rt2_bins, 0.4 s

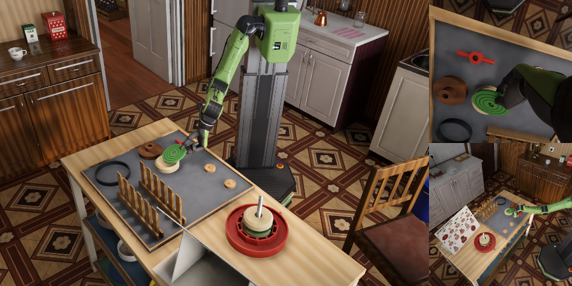R 552 -497 91, 22 -86 -47, -12 45 -88, 0, tips 15 37 124, 22 52 125, 7 53 124, -10 42 56. Base. Camera 1865 -542 1093, -80 11 -59, 11 99 3

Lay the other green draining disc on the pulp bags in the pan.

0 140 128 145 128 128 137 255 128 128 128 128 128 128 128 128 128 128 128 128 128 128 128
